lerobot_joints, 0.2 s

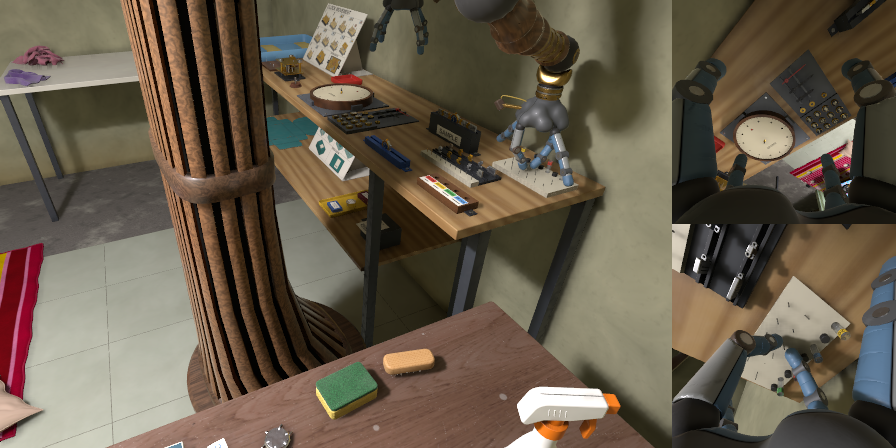R joints 36 30 -65 57 28 -72 31, 671 -259 939, 0 0 -100, 97 -26 0, 12, tips 0 -16 179, 143 0 160, 0 15 179, -146 0 157. L joints -38 35 73 89 -34 -98 53, 663 337 1145, 0 0 -100, 0 -100 0, 195, tips 0 110 179, 110 0 179, 0 -110 179, -110 0 179. Torso joints 785. Base. Camera -323 -927 1447, 42 72 -55, 87 -50 0
{"right_j1.pos": 36.0, "right_j2.pos": 29.6, "right_j3.pos": -64.7, "right_j4.pos": 56.8, "right_j5.pos": 28.0, "right_j6.pos": -72.3, "right_j7.pos": 31.3, "right_grip.pos": 6, "right_thumb_x.pos": 0.0, "right_thumb_y.pos": -16.0, "right_thumb_z.pos": 178.7, "right_index_x.pos": 143.0, "right_index_y.pos": 0.1, "right_index_z.pos": 160.3, "right_middle_x.pos": 0.1, "right_middle_y.pos": 15.4, "right_middle_z.pos": 178.8, "right_ring_x.pos": -145.9, "right_ring_y.pos": 0.0, "right_ring_z.pos": 157.3, "left_j1.pos": -38.4, "left_j2.pos": 35.0, "left_j3.pos": 73.2, "left_j4.pos": 88.7, "left_j5.pos": -33.7, "left_j6.pos": -98.3, "left_j7.pos": 53.0, "left_grip.pos": 100, "left_thumb_x.pos": 0.0, "left_thumb_y.pos": 109.7, "left_thumb_z.pos": 178.8, "left_index_x.pos": 109.8, "left_index_y.pos": 0.0, "left_index_z.pos": 178.8, "left_middle_x.pos": 0.0, "left_middle_y.pos": -109.8, "left_middle_z.pos": 178.8, "left_ring_x.pos": -109.9, "left_ring_y.pos": 0.0, "left_ring_z.pos": 178.8, "t1.pos": 785.1, "forward.pos": 0.0, "left.pos": 0.0, "turn_left.pos": 0.0}

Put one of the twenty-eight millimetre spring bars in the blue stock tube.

{"right_j1.pos": 35.8, "right_j2.pos": 29.6, "right_j3.pos": -64.6, "right_j4.pos": 56.6, "right_j5.pos": 28.0, "right_j6.pos": -72.1, "right_j7.pos": 31.2, "right_grip.pos": 2, "right_thumb_x.pos": 0.0, "right_thumb_y.pos": -11.0, "right_thumb_z.pos": 178.7, "right_index_x.pos": 146.5, "right_index_y.pos": 0.1, "right_index_z.pos": 156.8, "right_middle_x.pos": 0.1, "right_middle_y.pos": 10.4, "right_middle_z.pos": 178.8, "right_ring_x.pos": -145.8, "right_ring_y.pos": 0.0, "right_ring_z.pos": 157.8, "left_j1.pos": -38.4, "left_j2.pos": 35.0, "left_j3.pos": 73.2, "left_j4.pos": 88.7, "left_j5.pos": -33.7, "left_j6.pos": -98.3, "left_j7.pos": 53.0, "left_grip.pos": 100, "left_thumb_x.pos": 0.0, "left_thumb_y.pos": 109.7, "left_thumb_z.pos": 178.8, "left_index_x.pos": 109.8, "left_index_y.pos": 0.0, "left_index_z.pos": 178.8, "left_middle_x.pos": 0.0, "left_middle_y.pos": -109.8, "left_middle_z.pos": 178.8, "left_ring_x.pos": -109.9, "left_ring_y.pos": 0.0, "left_ring_z.pos": 178.8, "t1.pos": 785.1, "forward.pos": 0.0, "left.pos": -0.1, "turn_left.pos": 0.0}
